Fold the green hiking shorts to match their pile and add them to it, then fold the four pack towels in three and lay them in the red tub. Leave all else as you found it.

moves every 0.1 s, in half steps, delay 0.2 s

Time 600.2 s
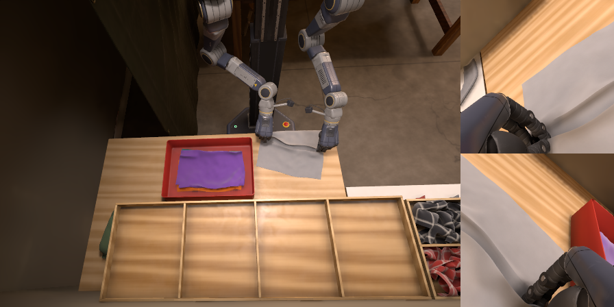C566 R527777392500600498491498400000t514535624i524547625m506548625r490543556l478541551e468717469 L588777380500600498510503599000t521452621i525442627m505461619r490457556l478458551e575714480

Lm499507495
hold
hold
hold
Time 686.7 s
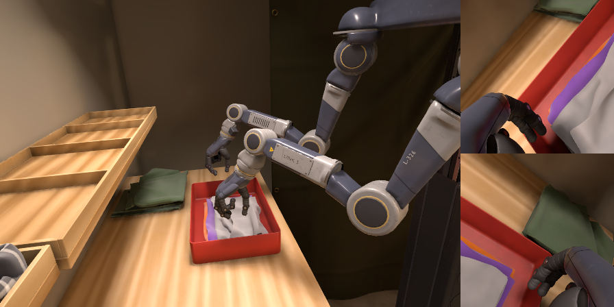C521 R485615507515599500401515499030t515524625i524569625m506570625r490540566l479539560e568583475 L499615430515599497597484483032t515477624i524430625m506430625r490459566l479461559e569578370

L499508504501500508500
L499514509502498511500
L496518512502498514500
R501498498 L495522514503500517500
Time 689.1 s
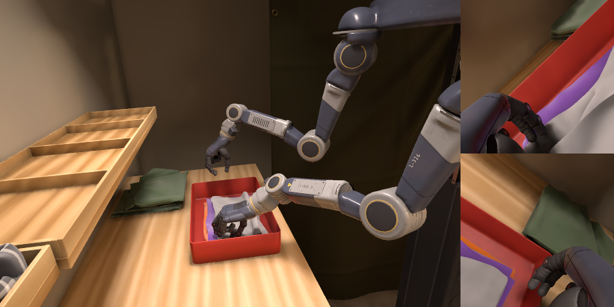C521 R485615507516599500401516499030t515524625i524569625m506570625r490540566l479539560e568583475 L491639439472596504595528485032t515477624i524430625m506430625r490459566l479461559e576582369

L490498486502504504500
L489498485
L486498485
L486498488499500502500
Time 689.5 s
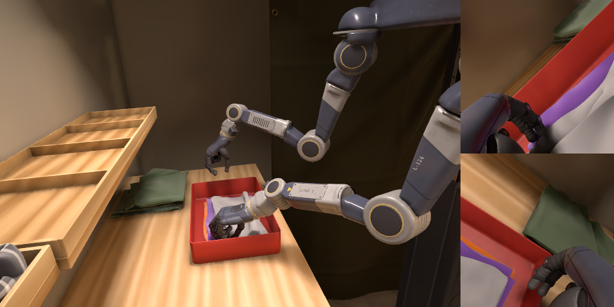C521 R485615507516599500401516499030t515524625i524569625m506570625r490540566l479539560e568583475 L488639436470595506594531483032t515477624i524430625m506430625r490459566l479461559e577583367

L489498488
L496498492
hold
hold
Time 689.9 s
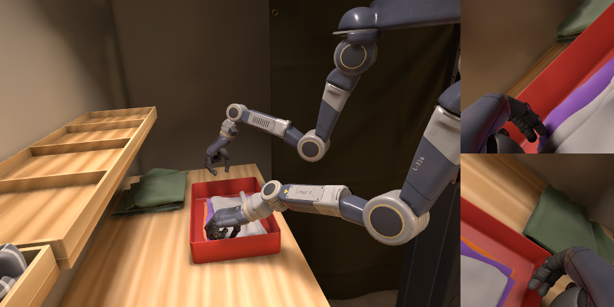C521 R485615507516599500401516499030t515524625i524569625m506570625r490540566l479539560e568583475 L486639434469595505593531482032t515477624i524430625m506430625r490459566l479461559e576582367

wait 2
L501486498501500496500
L500472500499500492500
L500460500498500486500
L503454500497500483500
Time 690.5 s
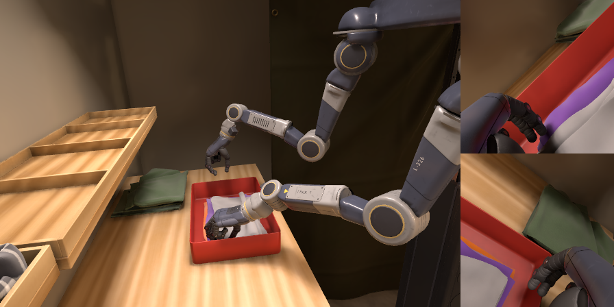C521 R485615507516599500401516499030t515524625i524569625m506570625r490540566l479539560e568583475 L486637434471596505594529482032t515477624i524430625m506430625r490459566l479461559e576582367

L510450500497498480500
L514450500496498478500
L519450501495498477500
L522448501496498478500
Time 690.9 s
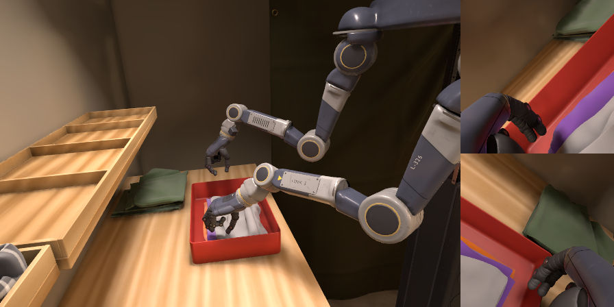C521 R485615507516599500401516499030t515524625i524569625m506570625r490540566l479539560e568583475 L487627434485599503597516483032t515477624i524430625m506430625r490459566l479461559e573581368

L526444501496500478500
L528440498495500479500
L530440496497498480500
L530442496498498482500
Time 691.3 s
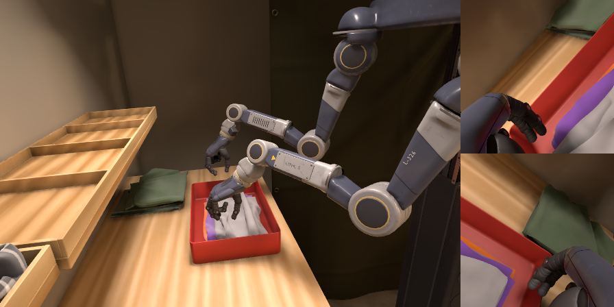C521 R485615507516599500401516499030t515524625i524569625m506570625r490540566l479539560e568583475 L493616434502600500599498483032t515477624i524430625m506430625r490459566l479461559e568578371

L528446495497498483500
L528452495496500485500
L524462497496500488500
L517472497499498492500
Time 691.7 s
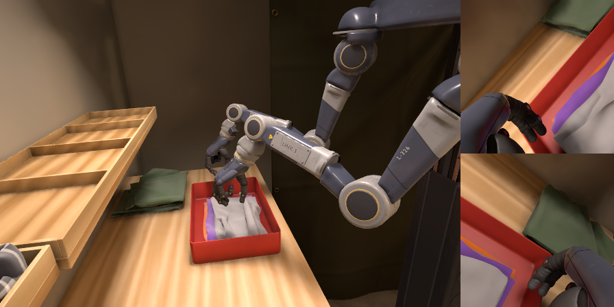C521 R485615507516599500401516499030t515524625i524569625m506570625r490540566l479539560e568583475 L499604434515599498598485485032t515477624i524430625m506430625r490459566l479461559e565575374

L510484497
L505494496500500497500
hold
hold
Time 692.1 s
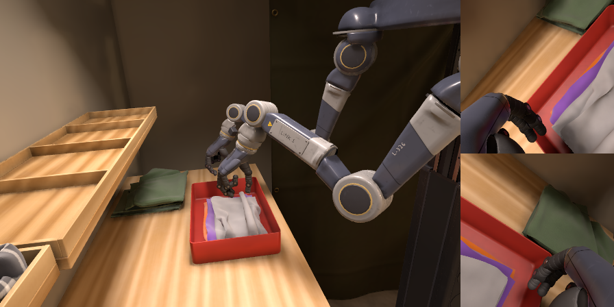C521 R485615507516599500401516499030t515524625i524569625m506570625r490540566l479539560e568583475 L502599433520598497597480485032t515477624i524430625m506430625r490459566l479461559e563574375

Rt500505500i500495500m500496500 L504496483500500503500
R502498497m500495500 L509492467501498506500
R504498488t500505500i500494500m500495500 L514488449501498506500
R505500476t500505500i500494500m500495500 L517486434501498508500
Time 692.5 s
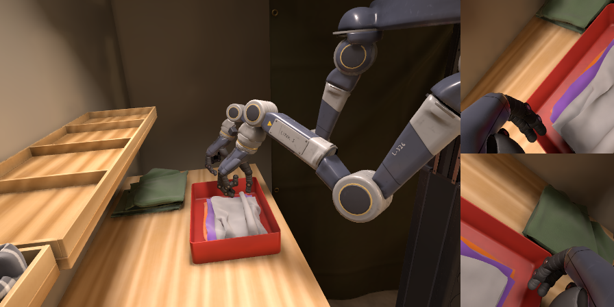C521 R485615507516599500401516499025t515527625i524567626m506567625r490540566l479539560e568583475 L503598431519598497597480485032t515477624i524430625m506430625r490459566l479461559e565576373

R505502465t500504500i500494500m500495500 L519484425501496508500
R507504456t500505500i500494500m500495500 L519484421501496508500
R507508451t500505500m500495500 L520486419500496510500
R509512450t500501500m500499500 L522486420499496509500
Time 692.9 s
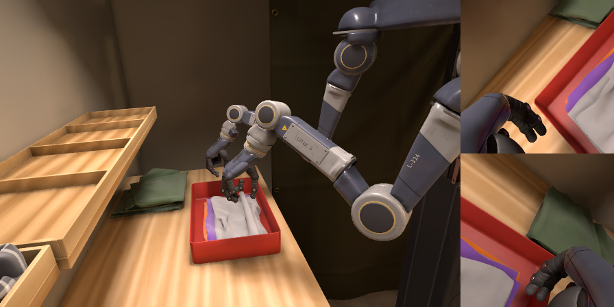C521 R486615501515599500401515499013t515532625i524559626m506561625r490540566l479539560e570584472 L506595417513599499598487488032t515477624i524430625m506430625r490459566l479461559e574581365

R511514449t501510497i499495498m500495498r500500499l500500499 L524486421500496507500
R512514448t500501500i500499500m500499500r500501500l501500500 L522488420501496508500
R514516449t500508498i499497499m500496499r500500499l500500499 L522490420500496507500
R515518452t501512496i499495498m499495498r500500497l501500497 L522490420500496507500
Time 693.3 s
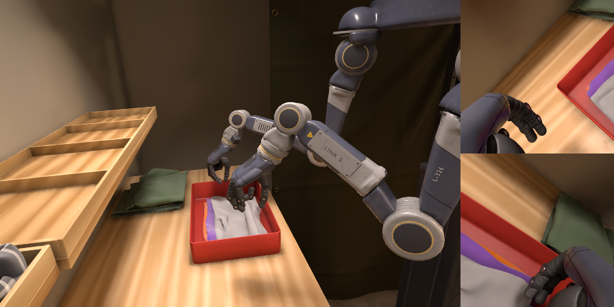C521 R488619490516599500401516499001t516539623i523554625m506556624r490540565l478539559e576586468 L510592399506600500599494490032t515477624i524430625m506430625r490459566l479461559e586586359

R516522453t500498501i500502501m500501501r500500501l500500501 L524490421500496507500
R518524454i501503501l500500501 L525492420500496507500
R518526457r500500502 L524492421500496507500
R518530461m500501500 L525492422500494507500
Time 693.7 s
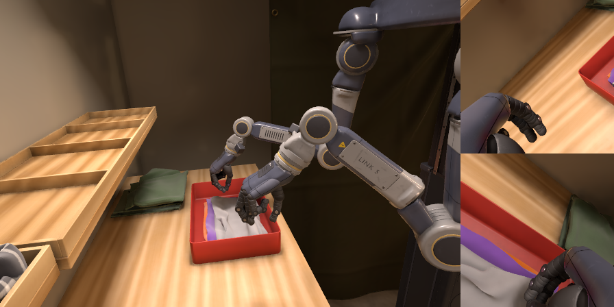C521 R491623480516599500401516499000t515542623i523555625m506555625r490540565l479539559e582587465 L515590381500600500600500494032t515477624i524430625m506430625r490459566l479461559e598587356

R515536469 L525492422500494507500
R513542475 L525492422500496507500
R512544484 L525494427500496507500
R509544491 L523496433500496507500
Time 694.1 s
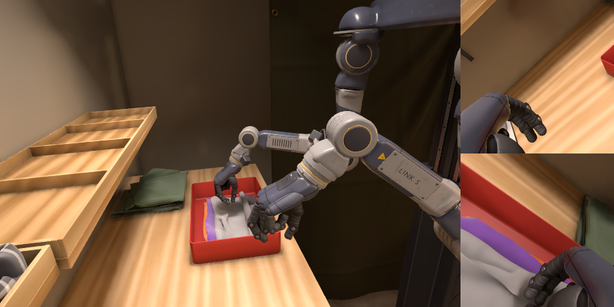C521 R494631472515599500401515499003t515538625i524556625m506557625r490540566l479539559e588588463 L520588364495600500600505497032t515477624i524430625m506430625r490459566l479461559e609587357

R505536496 L518496447499496504500
R504524498 L514496463499498504500
R501512498 L508500481
L505500493
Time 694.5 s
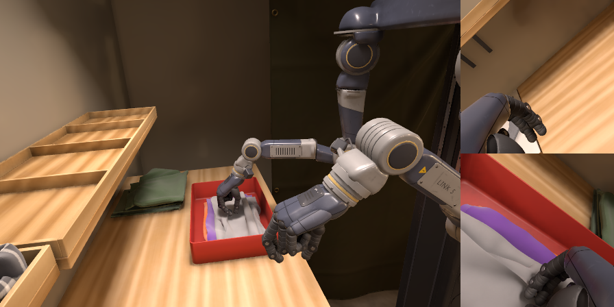C521 R495640470516599500401516499003t515538625i524556625m506557625r490540566l479539559e590588462 L524587350490599500599510500032t515477624i524430625m506430625r490459566l479461559e614587360

hold
R502498501
hold
hold
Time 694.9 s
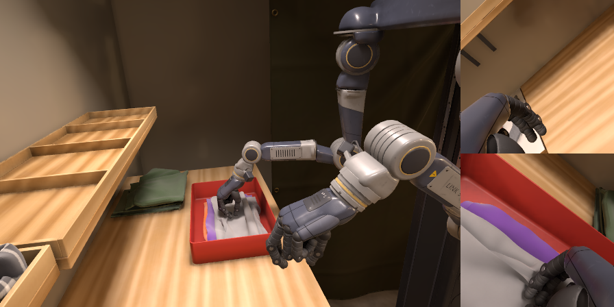C521 R495641470515599500401515499003t515538625i524556625m506557625r490540566l479539559e590588462 L525587349489599500599511500032t515477624i524430625m506430625r490459566l479461559e615587360

L502500501
R502500501 L500500503
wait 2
R502498501
hold
R504498501
R509500501
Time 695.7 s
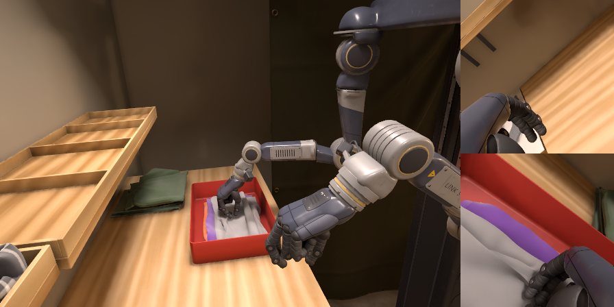C521 R495641470515599500401515499003t515538625i524556625m506557625r490540566l479539559e590588462 L524587349489599500599511500032t515477624i524430625m506430625r490459566l479461559e615587360

R512500504
R514500505
R514498505
R514498505
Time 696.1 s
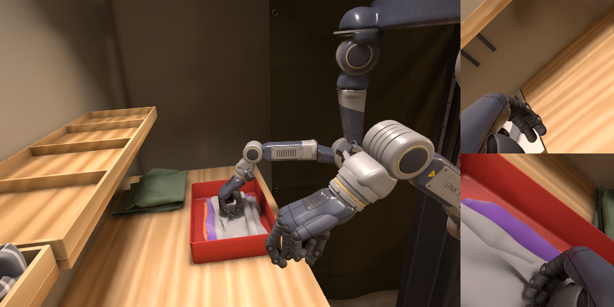C521 R497641471515599500401515499003t515538625i524556625m506557625r490540566l479539559e592588462 L524587349489599500599511500032t515477624i524430625m506430625r490459566l479461559e615587360

R513494509500500503500
R513490516501500508500
R513490526500500510500
R515494535500500507500
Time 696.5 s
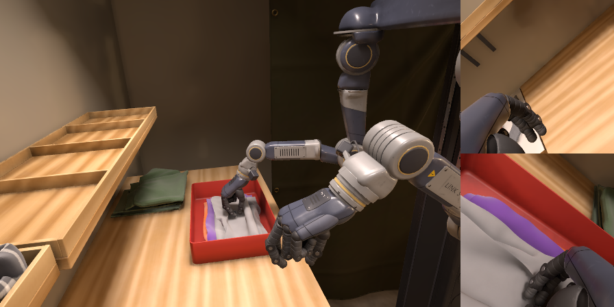C521 R499640472514599500401514499003t515538625i524556625m506557625r490540566l479539559e595587461 L524587349489599500599511500032t515477624i524430625m506430625r490459566l479461559e615587360

R518498537499500504500
R519502533
R520502527
R522500521
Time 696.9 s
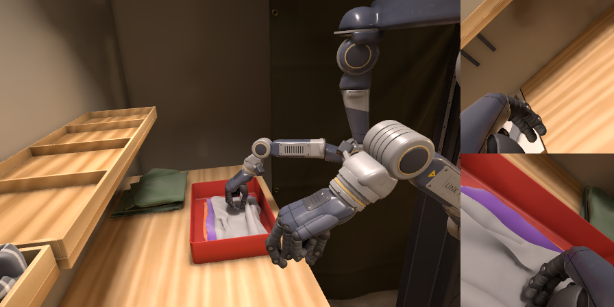C521 R503639480509600500400509499003t515538625i524556625m506557625r490540566l479539559e598587459 L524587349489599500599511500032t515477624i524430625m506430625r490459566l479461559e615587360

R522498513
R521498508500500497500
R518500505501500496500
R517498504501500496500
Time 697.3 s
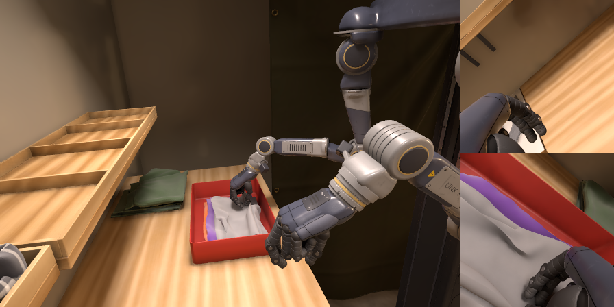C521 R507639484509600500400509499003t515538625i524556625m506557625r490540566l479539559e600587458 L524587349489599500599511500032t515477624i524430625m506430625r490459566l479461559e615587360

R512498504501500496500
hold
hold
hold
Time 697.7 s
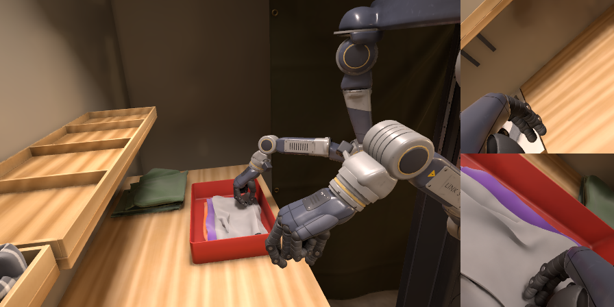C521 R510639485512599500401512499003t515538625i524556625m506557625r490540566l479539559e600587457 L524587349489599500599511500032t515477624i524430625m506430625r490459566l479461559e615587360

hold
R500484500500502500500
R498468499
R497456498501504496500
R495450497499508494500
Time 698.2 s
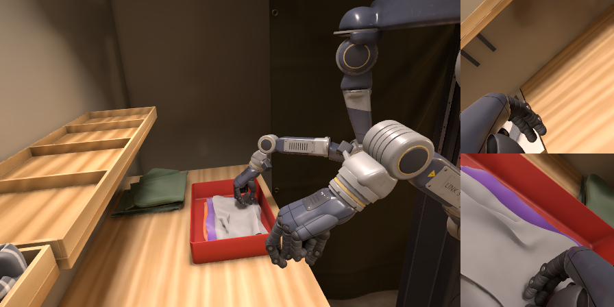C521 R509637485512599500401512500003t515538625i524556625m506557625r490540566l479539559e600587458 L524587349489599500599511500032t515477624i524430625m506430625r490459566l479461559e615587360

R497466498
R500488500
hold
hold
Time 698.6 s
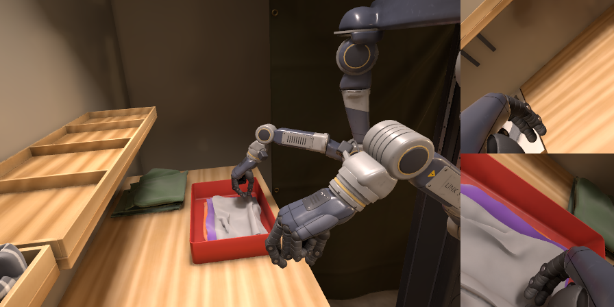C521 R509629484515599499401515504003t515538625i524556625m506557625r490540566l479539559e598587459 L524587349489599500599511500032t515477624i524430625m506430625r490459566l479461559e615587360

R497470493501508496500t500492500i500508500m500508500
R493440485499514492500t500487500i500513500m500513500
R491432479499516492500
R491436474500516490500 L503500500
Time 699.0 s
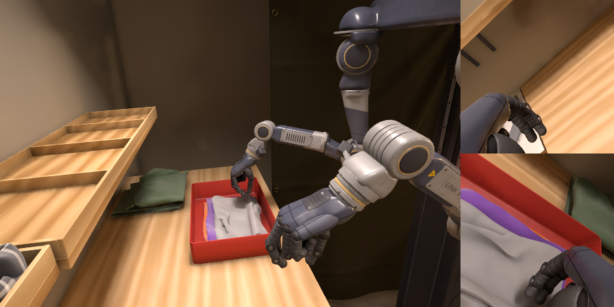C521 R508623483518598498402518509017t515531625i524563625m506564625r490540566l479539559e595587460 L524587349489599500599511500032t515477624i524430625m506430625r490459566l479461559e615587360

R492440470498518489500
R491446467497520490500
R494452464497522490500
R493454458497522490500
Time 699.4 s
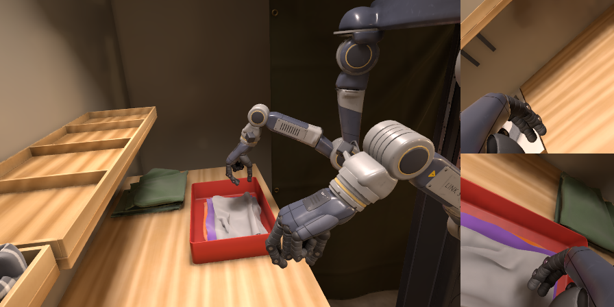C521 R506609476524597494406525523029t515525625i524569625m506569625r490540566l479539559e586587463 L524587349489599500599511500032t515477624i524430625m506430625r490459566l479461559e615587360

R494460457497520490500
R494468457497518490500
R497478463497514493500
R498484472498510496500
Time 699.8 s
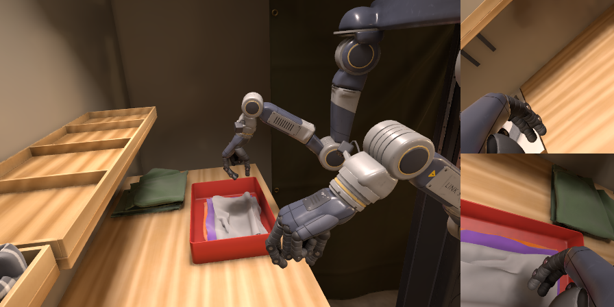C521 R504601466529595488413532537029t515525625i524569625m506569625r490540566l479539559e577586465 L524587349489599500599511500032t515477624i524430625m506430625r490459566l479461559e615586360

R500492486500506497500
hold
R503498500
hold
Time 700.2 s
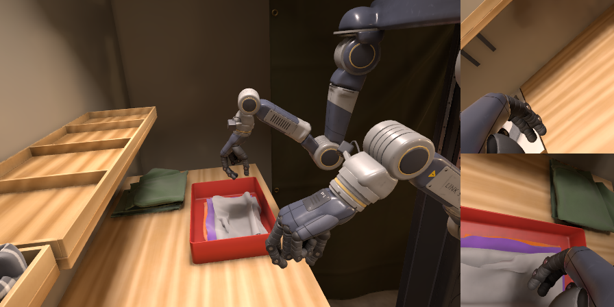C521 R504599463531594486415534541029t515525625i524569625m506569625r490540566l479539559e574586464 L524587349489599500599511500032t515477624i524430625m506430625r490459566l479461559e615586360

R501500498
R497504490500498500500
R492508480500494500500
R489514468499492502500
R484520460499490502500
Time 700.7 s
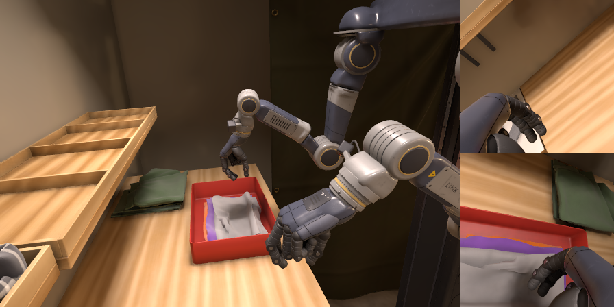C521 R503600460531594486415534539029t515525625i524569625m506569625r490540566l479539559e573586464 L524587349489599500599511500032t515477624i524430625m506430625r490459566l479461559e615586360

R482526456500488503500
R483532454500488503500
R484536457500486503500
R483540458500486503500
